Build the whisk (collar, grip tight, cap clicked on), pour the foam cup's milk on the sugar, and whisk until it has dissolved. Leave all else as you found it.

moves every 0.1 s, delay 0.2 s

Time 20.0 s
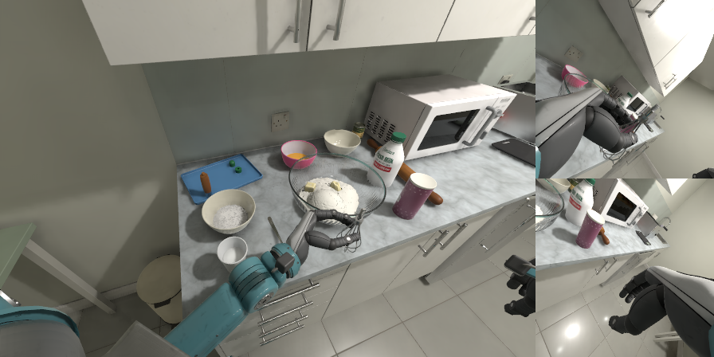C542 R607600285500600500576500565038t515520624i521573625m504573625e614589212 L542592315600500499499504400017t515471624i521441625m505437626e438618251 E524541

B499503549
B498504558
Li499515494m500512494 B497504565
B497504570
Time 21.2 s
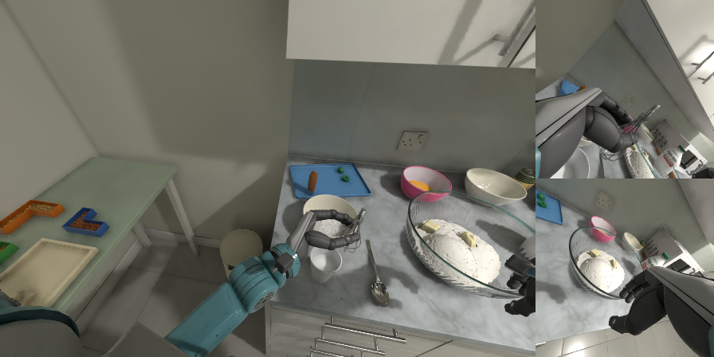C542 R607600285500600500575500566038t515520624i521573625m504573625e614589211 L542592315600499499499504400017t515471624i520441625m505437625e438618251 E524541

R500500499 L500499499 B499501516
B500501507
B500501510
B500501522
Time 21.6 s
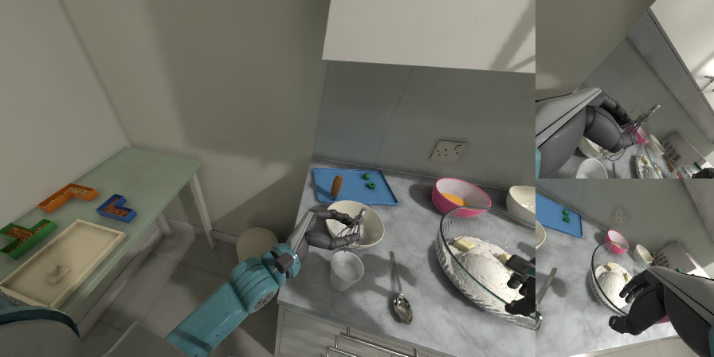C542 R607600285500600500575500566038t515520624i521573625m504573625e614589212 L542592315600499499499504400017t515471624i520441625m505437625e438618251 E524541

B500502536
B501503548
B501504557
B500504564
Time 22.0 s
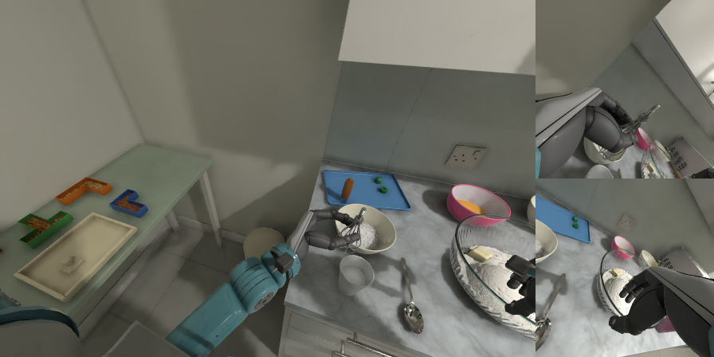C542 R607600285500600500575500566038t515520624i521573625m504573625e614589214 L542592315600499499499504400017t515471624i520441625m505437625e437618250 E524541

B500505570
B501505573
B501505574
B500505573
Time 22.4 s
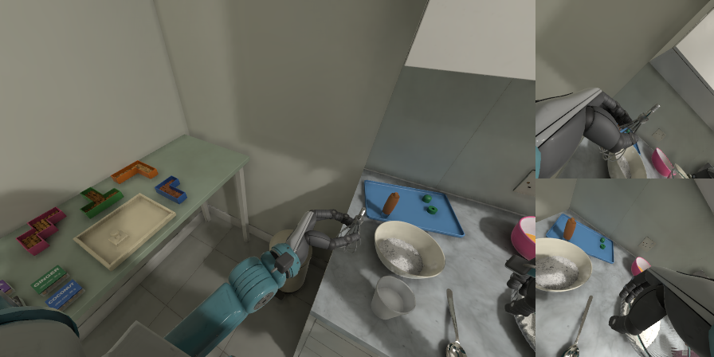C542 R607600285500600500575500566038t515520624i521573625m504573625e614589215 L542592315600499499499504400017t515471624i520441625m505437625e437618250 E524541

B500504569
B500504563
B501503555
B501503545
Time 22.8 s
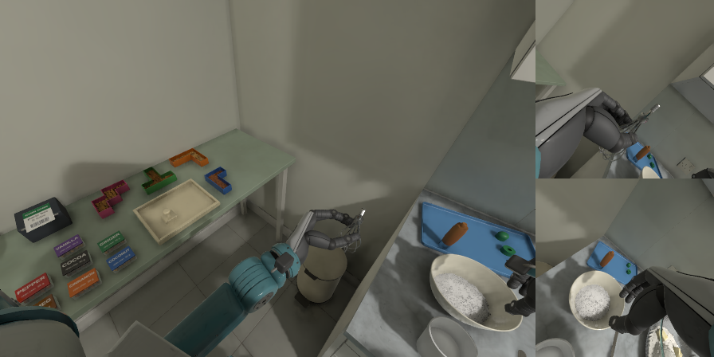C542 R607600285500600500575500566038t515520624i521573625m504573625e614589211 L542592315600499498499504400017t515471624i520441625m505437625e438618251 E524541

B500502534
B500502522
B500501509
hold
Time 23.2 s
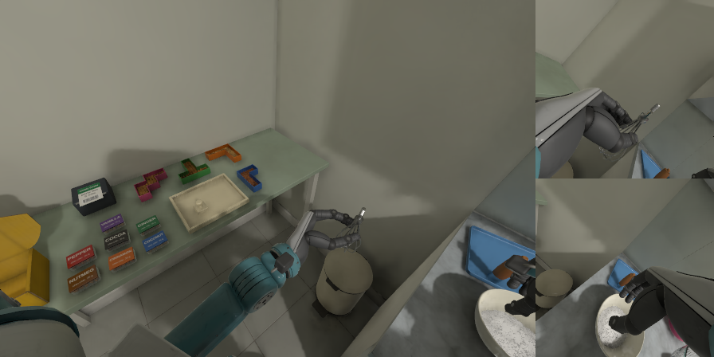C542 R607600285500600500575500566038t515520624i521573625m504573625e615589211 L542592315600499499499504400017t515471624i520441625m505437625e438618251 E524541

hold
hold
hold
hold
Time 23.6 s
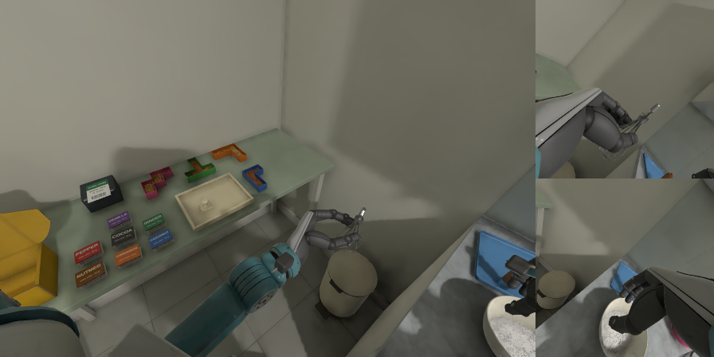C542 R607600285500600500575500566038t515520624i521573625m504573625e614589211 L542592315600499499499504400017t515471624i520441625m505437625e438618251 E524541

E494500
E472500
E440500
E407500
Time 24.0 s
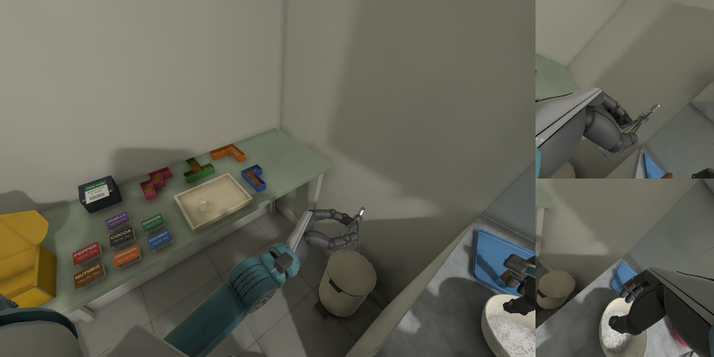C542 R605600289500600500573500568038t515520624i521573625m504573625e615589215 L539592316600499502502504400017t515471624i520441625m505437625e437618249 E522541

E384500
E376501
E385501
E410501
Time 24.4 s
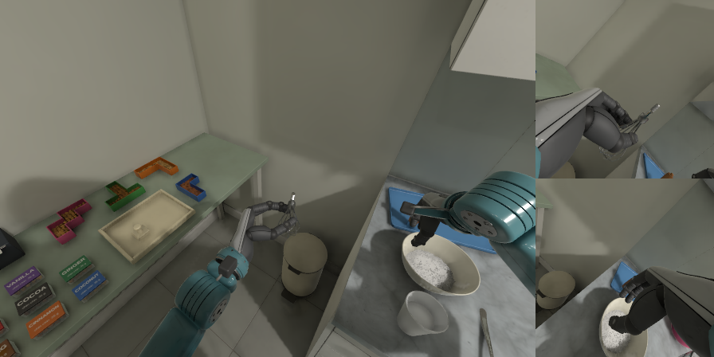C542 R568600329500600500536500593038t515520624i521573625m504573625e609589267 L497592325589499545545504411017t515471624i520441625m505437625e435618220 E496541

E445500
hold
hold
hold
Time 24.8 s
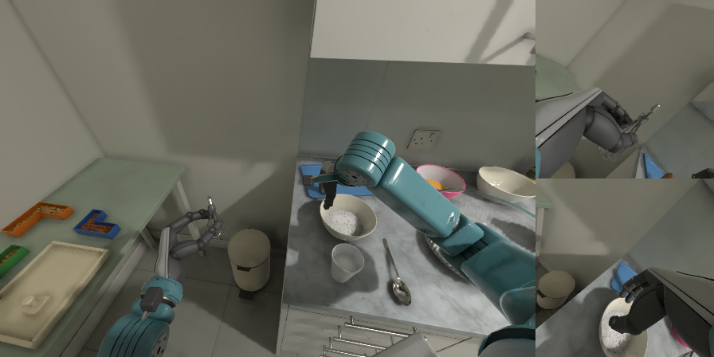C542 R534600345500600500506500600038t515520624i521573625m504573625e592589299 L467592319571499571571504429017t515471624i520441625m505437625e440618201 E479541

hold
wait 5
R508503511500502500500
R518507523500504500500
R528511536500506500500 Lt503475491i500514495m500512494
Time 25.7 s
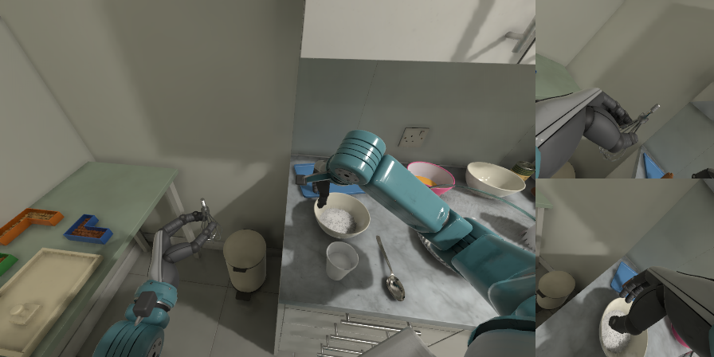C542 R534600347500600500506500600038t515520624i521573625m504573625e592588299 L466592319570499571571504430017t515471624i520441625m505437625e441618200 E478541

R534513545500508500500
R537514549500509500500
R537515549501509500500
R537515549501509500500
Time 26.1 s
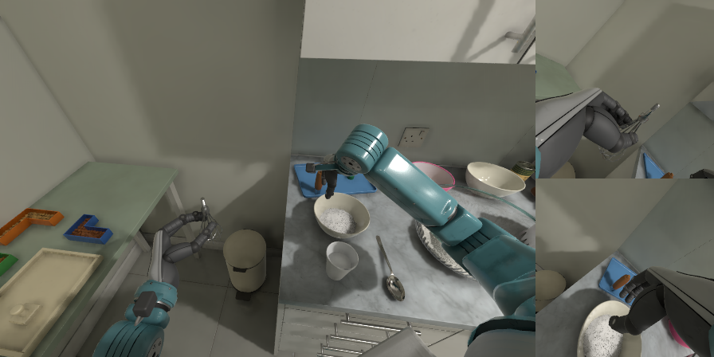C542 R545605362500600499515501599038t515520624i521573625m504573625e596586298 L466592319570499571571504430017t516471624i521440625m504437625e440618200 E478541

R537514550501509500500
R537514550501509500500
R537514549501509499500
R537514549501509499500
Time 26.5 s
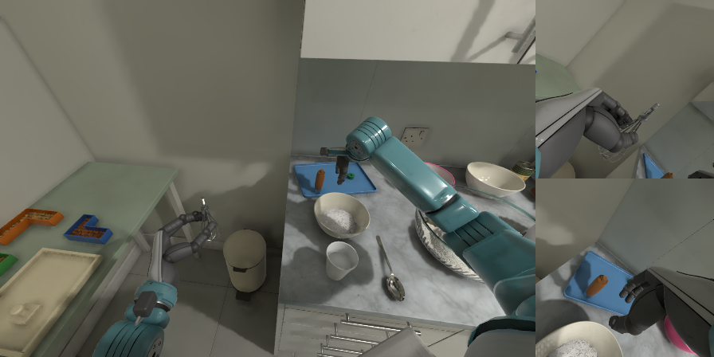C542 R562612385499600499529501596038t515520624i521573625m504573625e593584302 L466592319570499571571504430017t516471624i521440625m504437625e440618200 E478541

R536515548501508500500 Lt501476492
R531517543501507500500
R526518537501506499500
R520519529501505499500
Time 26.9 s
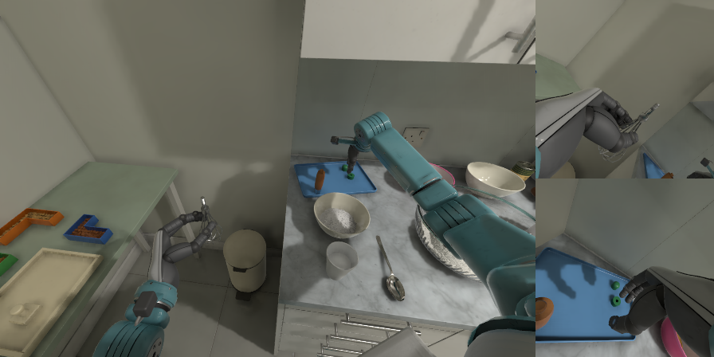C542 R577618404499600499540502592038t515520624i521573625m504573625e584579311 L466592319570499571571504430017t516471624i521440625m504437625e440618200 E478541

R511520516
R503518506
R501511501
hold
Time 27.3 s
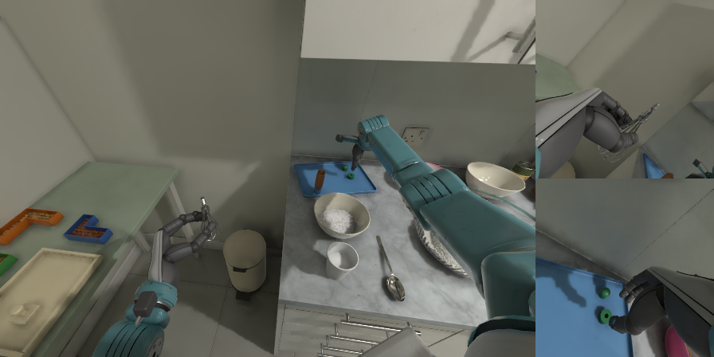C542 R583626412500600499544501590038t515520624i521573625m504573625e576574317 L466592319570499571571504430017t516471624i521440625m504437625e441618200 E478541

hold
hold
hold
hold
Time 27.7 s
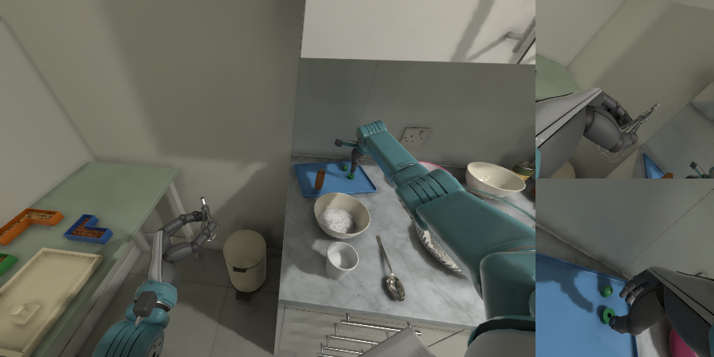C542 R583627412500600500544500590038t515520624i521573625m504573625e576574317 L466592319570499571571504430017t516471624i521440625m504437625e440618200 E478541

hold
R497510498501501500500 Lt500476492
R495520495
R496522496
R499516498
R500509499
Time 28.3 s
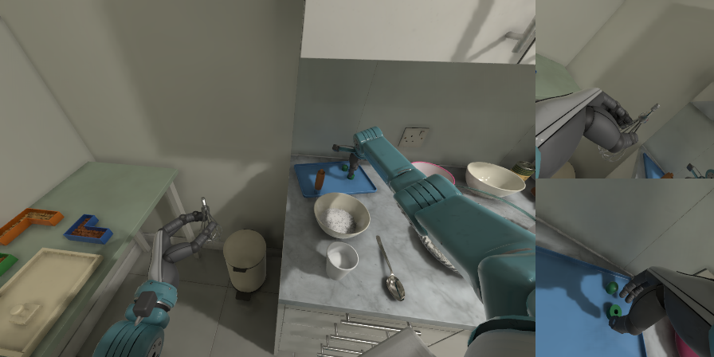C542 R582634411500600501545500589038t515520624i521573625m504573625e575577316 L466592319570499571571504430017t515471624i521441625m504437625e440618200 E478541

hold
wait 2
Rt500504500i500496500m500496500
hold
Rt500504500i500496500m500496500
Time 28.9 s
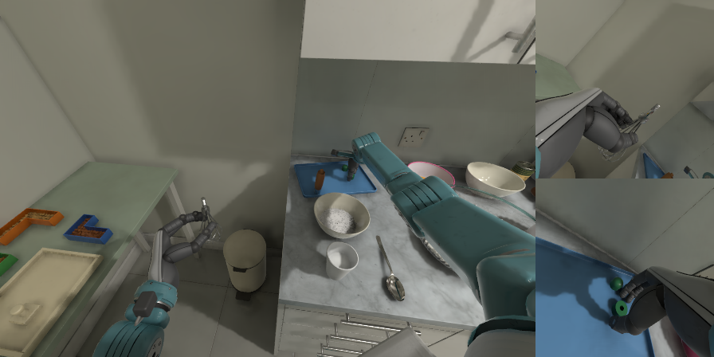C542 R582636411500600500545500589037t515521624i521573625m504573625e574577316 L466592319570499571571504430017t515471624i521441625m504437625e440618200 E478541

Rt500504500i500496500m500496500
Ri500496500m500496500
Rt500503500i500496500m500496500
Rt500503500i500496500m500496500
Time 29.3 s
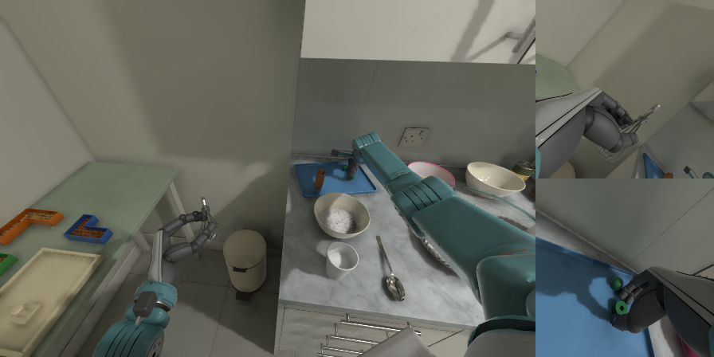C542 R582636411500600500545500589028t515525624i521568625m504568625e574577316 L466592319570499571571504430017t515471624i521441625m504437625e440618200 E478541

Rt500504500i500496500m500496500
Ri500496500m500495500
Rt499499500i500495500m500501500
Rt499501500i500499500m500499500
